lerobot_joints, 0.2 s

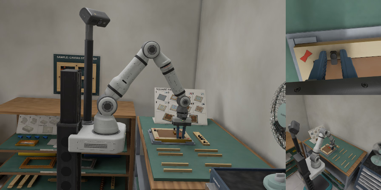R joints -10 31 118 0 32 -83, 513 76 59, -1 0 -100, -100 -5 1, 23. Torso joints 525. Base. Camera 217 -1526 567, 3 99 -16, 100 -2 5
{"j1.pos": -9.6, "j2.pos": 30.8, "j3.pos": 118.0, "j4.pos": -0.2, "j5.pos": 31.6, "j6.pos": -83.2, "grip.pos": 21, "t1.pos": 524.5, "forward.pos": 0.0, "left.pos": 0.0, "turn_left.pos": 0.0}

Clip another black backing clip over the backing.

{"j1.pos": -9.6, "j2.pos": 29.3, "j3.pos": 116.9, "j4.pos": -0.1, "j5.pos": 34.2, "j6.pos": -83.2, "grip.pos": 21, "t1.pos": 524.8, "forward.pos": 0.0, "left.pos": 0.0, "turn_left.pos": 0.0}
